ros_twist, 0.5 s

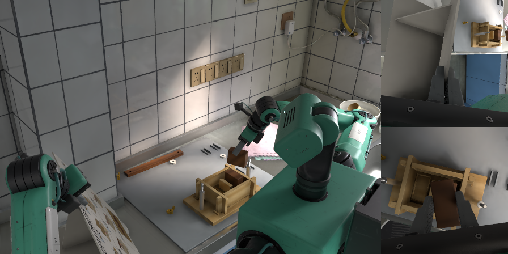R 473 -347 220, 43 11 -90, 23 -97 -1, 33. L 441 364 430, 24 -57 -78, -31 -81 50, 3. Base. Camera -224 778 1048, 56 -67 -49, -77 -64 1

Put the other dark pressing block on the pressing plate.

right_twist: {linear: {x: 0.033, y: 0.136, z: -0.101}, angular: {x: -0.01, y: 0.00, z: -0.62}}
right_gripper: {position: 0.000}
left_twist: {linear: {x: 0.000, y: 0.001, z: 0.000}, angular: {x: 0.00, y: 0.00, z: 0.00}}
left_gripper: {position: 0.000}
cmd_vel: {linear: {x: 0.000, y: 0.000}, angular: {z: 0.000}}
